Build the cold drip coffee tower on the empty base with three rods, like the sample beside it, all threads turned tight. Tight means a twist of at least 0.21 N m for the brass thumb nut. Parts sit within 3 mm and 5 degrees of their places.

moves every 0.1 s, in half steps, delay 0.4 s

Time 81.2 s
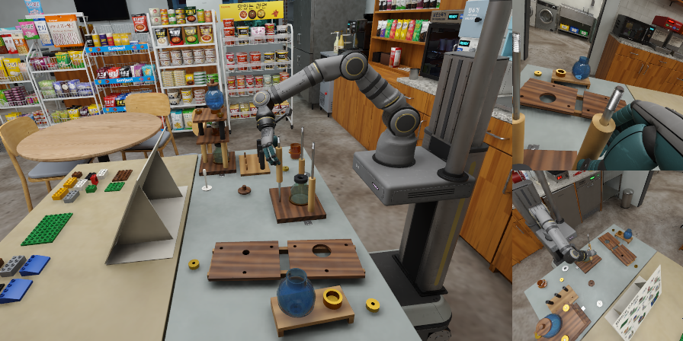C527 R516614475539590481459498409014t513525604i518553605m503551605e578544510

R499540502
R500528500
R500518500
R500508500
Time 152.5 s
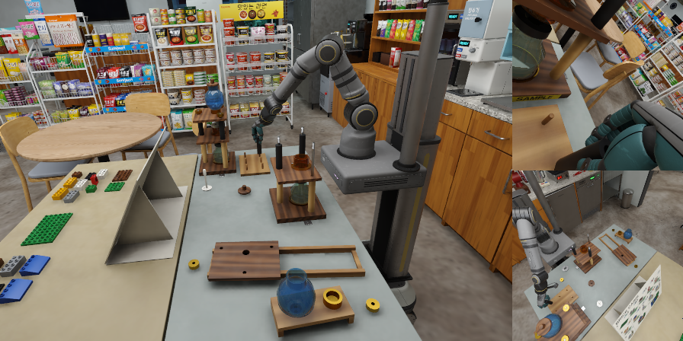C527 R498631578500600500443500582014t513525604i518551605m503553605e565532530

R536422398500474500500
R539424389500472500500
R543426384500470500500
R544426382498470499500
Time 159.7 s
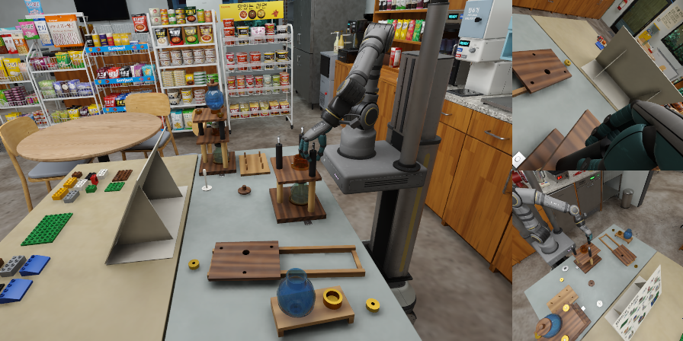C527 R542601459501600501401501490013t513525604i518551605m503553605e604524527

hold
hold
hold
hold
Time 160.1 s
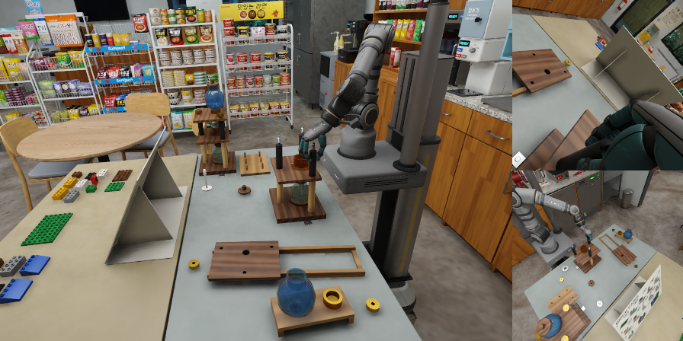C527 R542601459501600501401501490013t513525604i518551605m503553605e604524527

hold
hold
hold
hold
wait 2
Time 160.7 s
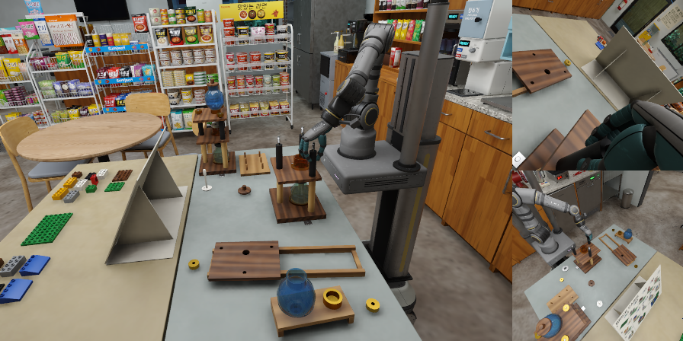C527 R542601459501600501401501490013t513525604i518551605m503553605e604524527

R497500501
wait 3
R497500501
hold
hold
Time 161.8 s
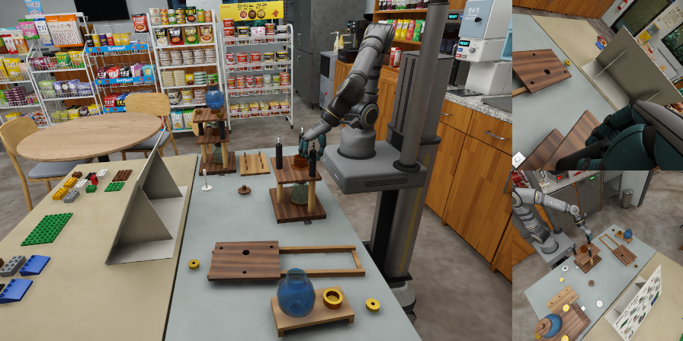C527 R542601459501600501401501490013t513525604i518550605m503553605e604524527

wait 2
Rt500508498i499496499m500498500
Rt500502500i500499500m500499500
Rt500499500i500501500m500501500
Rt500498500i500501500m500501500
Rt500498500i500502500m500502500
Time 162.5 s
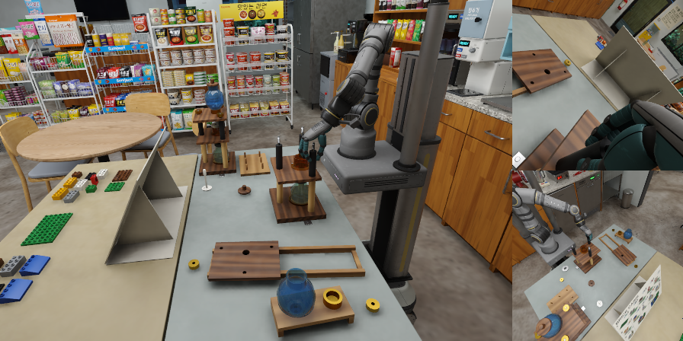C527 R542601459501600501401501490014t513525604i518551605m503553605e604524527

Rt500498500i500503500m500503500
Rt500494500i500508500m500507500
Rt500491500i500511500m500509500
Rm500508500
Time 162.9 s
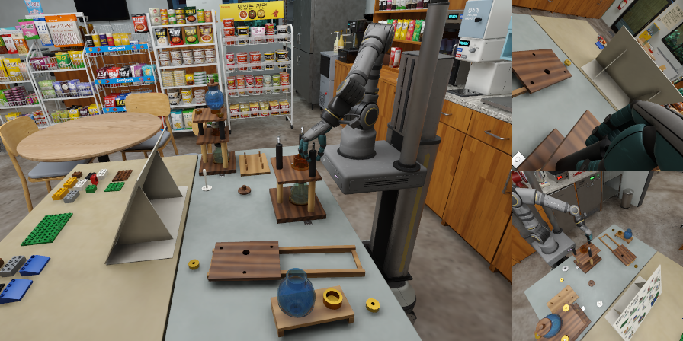C527 R542601459501600501401501490017t513523605i518552605m503554605e604524527

hold
Rt500498500
Ri500501500
R499496502
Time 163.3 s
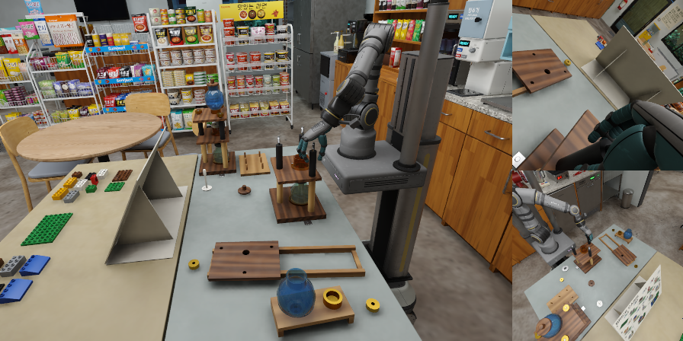C527 R542601459501600501401501490034t513516605i518562605m503562605e604524527

R499486502
R499480502
hold
hold
R499496502
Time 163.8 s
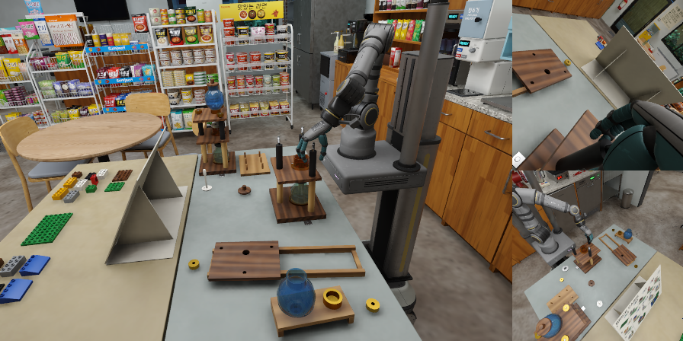C527 R542600459501600501401501490038t513514605i518564605m503565605e604524527

hold
hold
hold
R497500501t500499500i500502501m500499499
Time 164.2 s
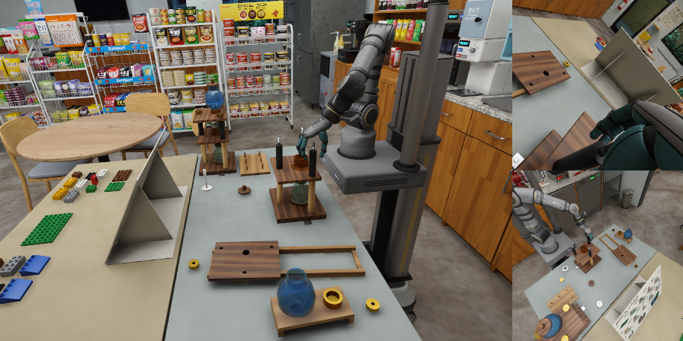C527 R542599459501600501401501490038t513514605i518564605m503565605e605524528

Rt500493501i499509502m501488494
Rt500484500i497518500m501478481
Rt500479499i495521498m502475466
Rt500482498i496516497m501483464
Rm502487474
Rm501491482
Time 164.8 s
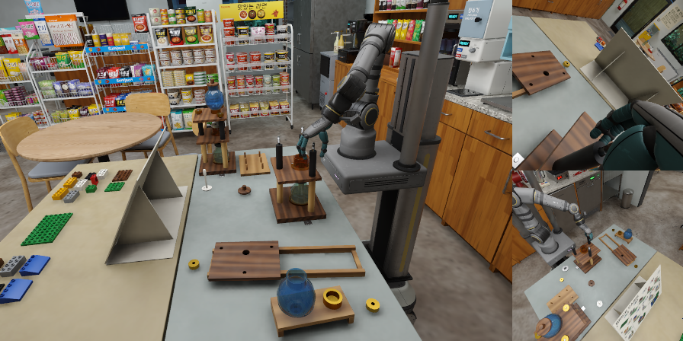C527 R542598459501600501401501490041t513510605i517570607m504558602e605524528

hold
Rt500501500i500499500m500498493
R501482496t500506501i500494501m500498495
R501460498t500511501i500489501
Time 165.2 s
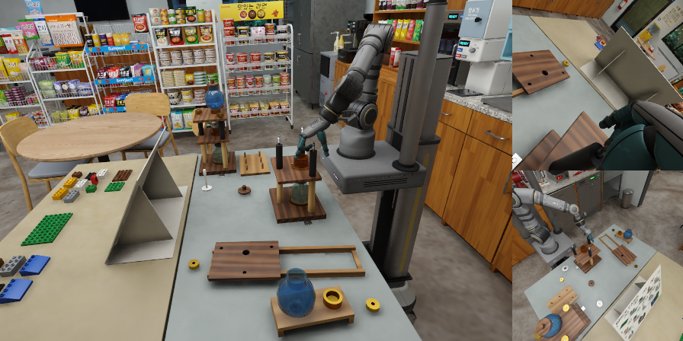C527 R541599460501600501401501490060t513491604i513589604m505539569e605524528

R496436501t500515501i500488501
R490420503t500512500i500492499
R477428511t500511500i500492499
R463446521500502500500t500512500i500490500
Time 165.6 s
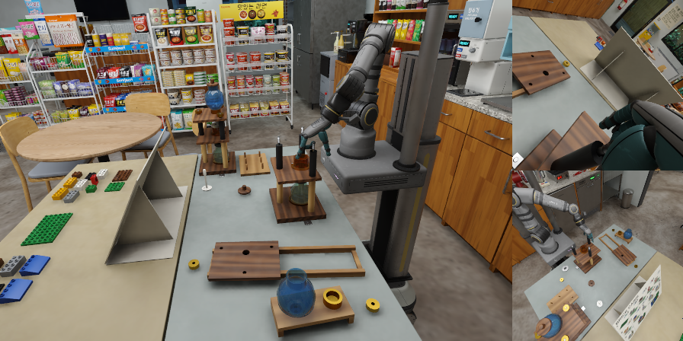C527 R542598460501600501401501490054t513493604i513583606m505537563e606524528

R440464532500504500500t500512500i500488500
R419472544500506500500t500501500i500498500
R398476555500508500500t500508499i500491499m500500499
R386480564500508500500t500500499i500496500m500500501
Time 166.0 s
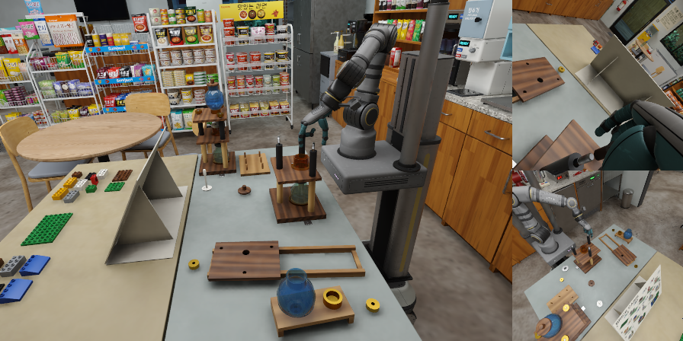C527 R541587460501600501401501490035t513507605i513573605m505536562e608524530

R384484563499508502500t500503500
R391488561499506502500t500504499i500495499m500500501
R402502555499506502500t500499501i500499500
R411518549499506502500t500502500i500497500
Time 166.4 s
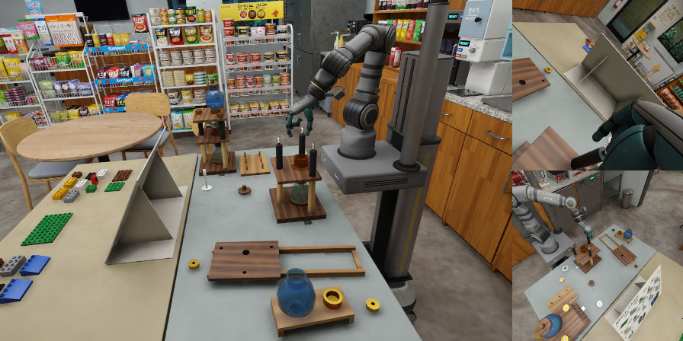C527 R527581467501600501400501493020t513516604i513562605m505536561e604524528

R411538549499506502500t501510498i501490498m500501498
R406554552499506502500t500501500i500501500m500501500
R400566556500508500500i499503500
R395574558500508500500
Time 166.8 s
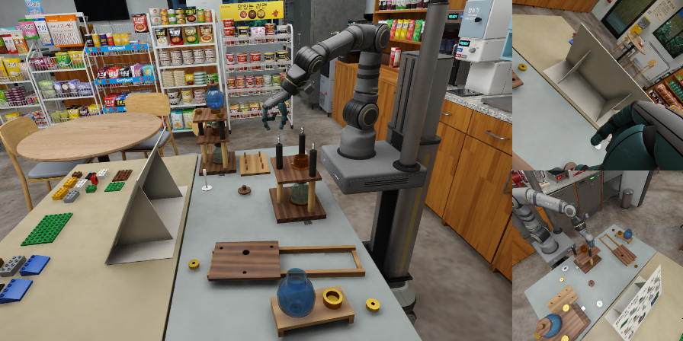C527 R510580476501600500400501497016t513518604i513558605m505536562e597523526

R393576558500508500500
R393578558499506502500
R395576558499506502500
R395578558499506502500
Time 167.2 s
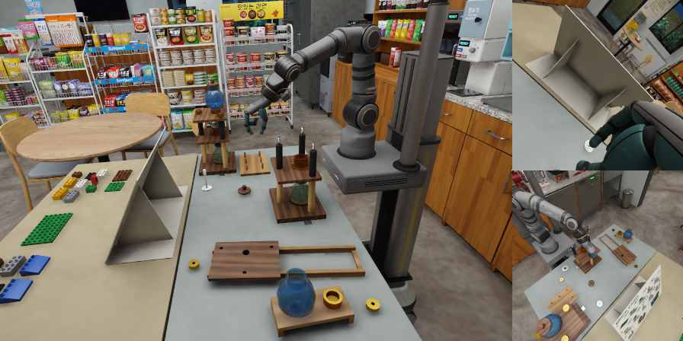C527 R495589485501600500400501501014t513521604i513558605m505537562e586524523

R395576558499508502500
R395578558499508502500
R395576558499508502500
R397576557499506502500
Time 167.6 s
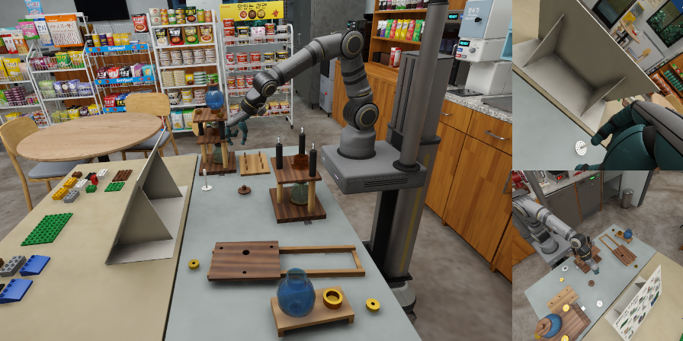C527 R477601494501600500400501504016t513519604i513559605m505537562e571529521

R407568552499506502500
R421558544499506502500
R437544533
R455532525
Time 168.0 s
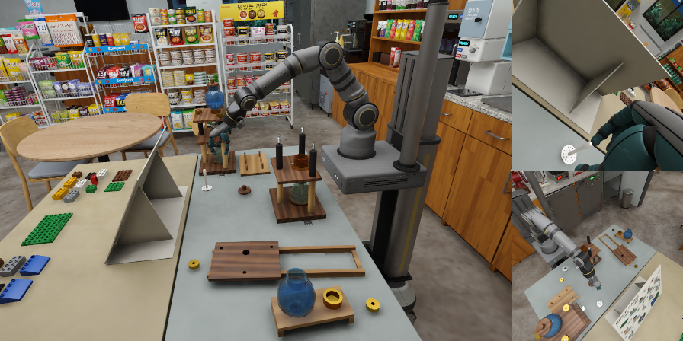C527 R460614503501600500400501509016t513519604i513559605m505537562e555539521

R471520515499502502500
R487510508
hold
hold
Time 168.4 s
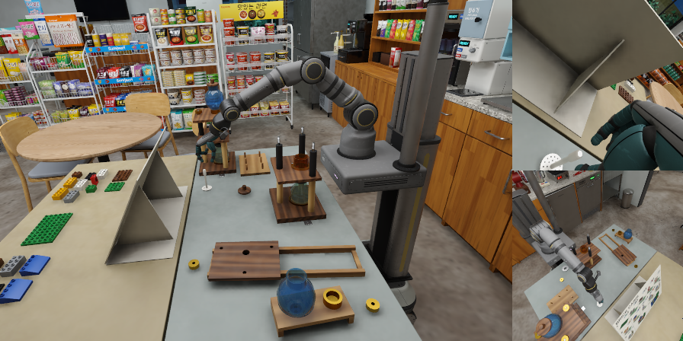C527 R448623510501600500401501511016t513519604i513559605m505537562e546547522

hold
hold
hold
R500498500
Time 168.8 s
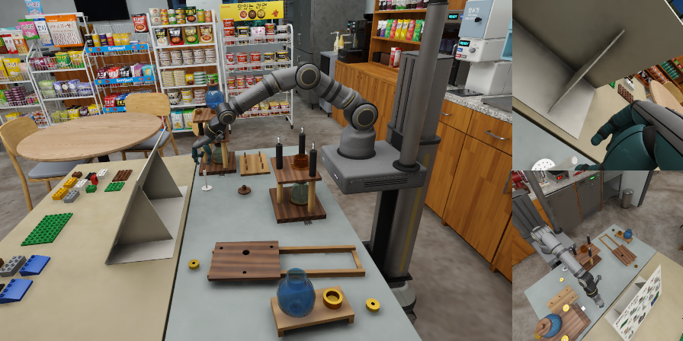C527 R445625511500600500401500512016t513519604i513559605m505537562e544551523

R503498499
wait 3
R499512502t500501500
R499526502t500504500i500498500
R499540502t501512498i501490498m500500498
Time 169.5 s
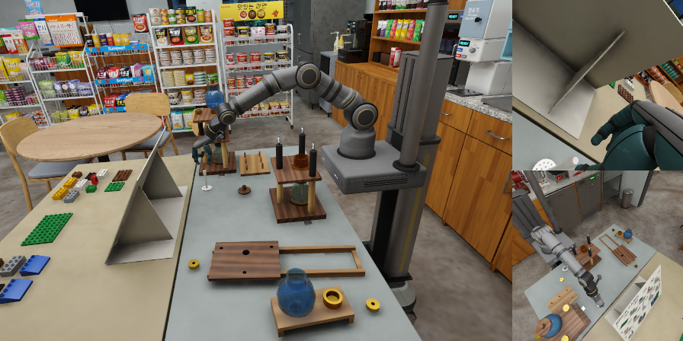C527 R445625511500600500401500512016t513519604i513559605m505537562e544550522

R499542502t500503500i500498500m500499500
R499540502t500511497i501490497m500500499
R500530500t499495501i499504501m500500501
R500520500
Rt500492502
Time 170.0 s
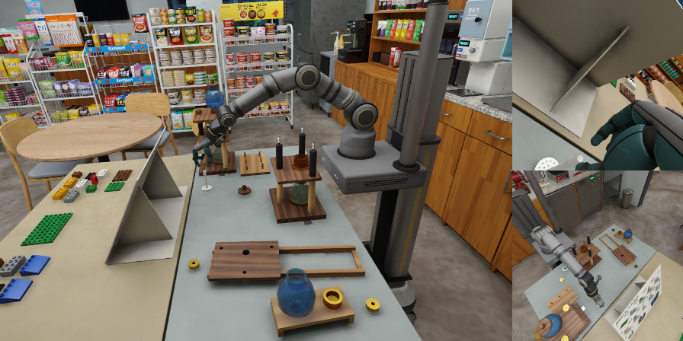C527 R445629511500600500401500512007t513525604i513554604m505537561e543552522

Rt500496501
Rt500499500
hold
hold
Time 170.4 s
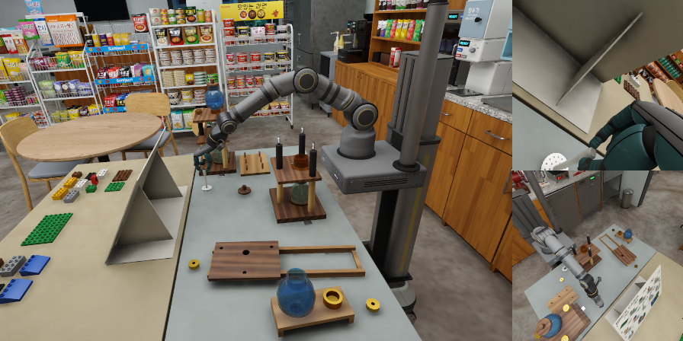C527 R445635511500600500401500512010t512524604i513556605m505537562e541554521

Rt500506500i500495500
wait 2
Rt500505500i501495500
Rt500505500i501495500
Rt500505500i501495500
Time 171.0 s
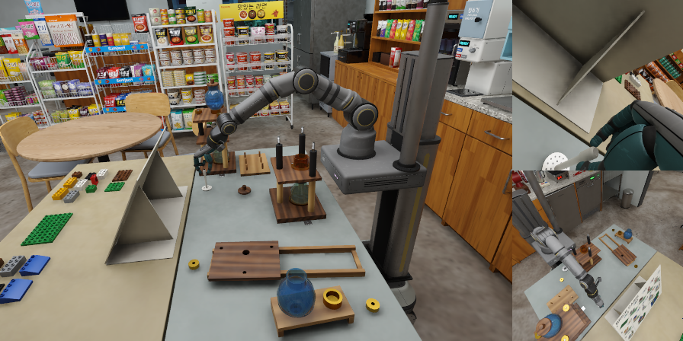C527 R445635511500600500401500512007t513525605i513554605m505537562e541554521

Rt500502499i500498499
Rt501506498i501494498m500500499
R500492500t501507497i501493497m500500497
R500478500t501508498i501493498
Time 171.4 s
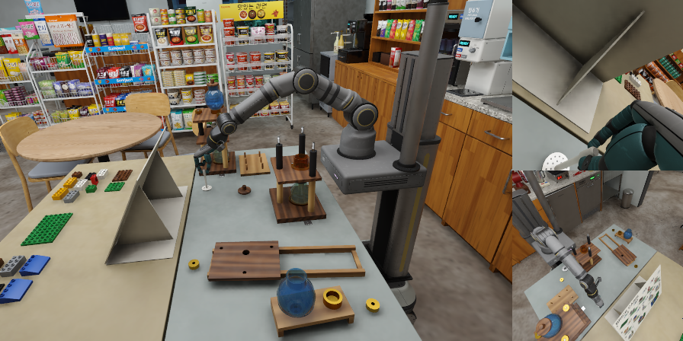C527 R445635511500600500401500512002t513529605i513550606m505537562e541554521

R500464500i501493498m500500497
R499456502m500500497
R499456502
R499462502
R502474501m500500497
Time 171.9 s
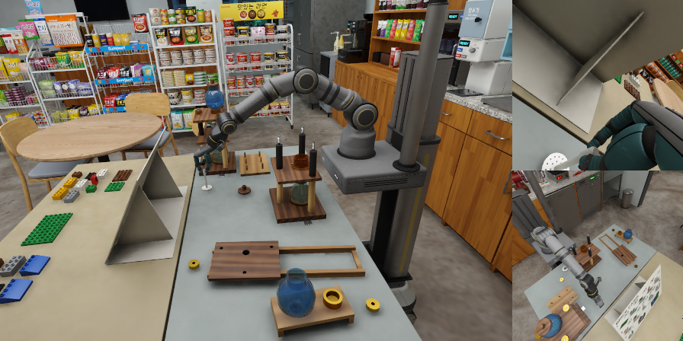C527 R445633511500600500401500512001t513530605i514550605m505537560e542553522

R502486501
hold
hold
R499498502
